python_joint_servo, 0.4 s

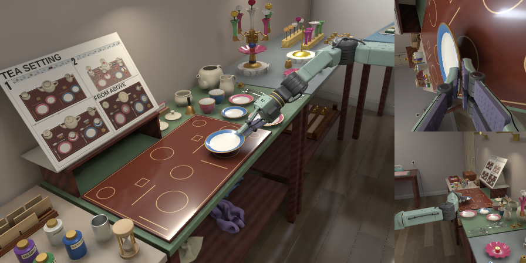R joints -5 92 -94 88 -126 34 136, 671 628 61, 30 81 -50, -18 -47 -86, 3. Torso joints 545. Base. Camera 35 1426 643, 64 -59 -49, -71 -70 -9
arm.servo_j([-0.094, 1.610, -1.645, 1.537, -2.198, 0.602, 2.371])
arm.gripper.move(0.003)
torso.move(0.545)
base.move(0.000, 0.000, 0.000)

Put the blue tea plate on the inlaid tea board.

arm.servo_j([-0.087, 1.596, -1.643, 1.545, -2.226, 0.597, 2.382])
arm.gripper.move(0.000)
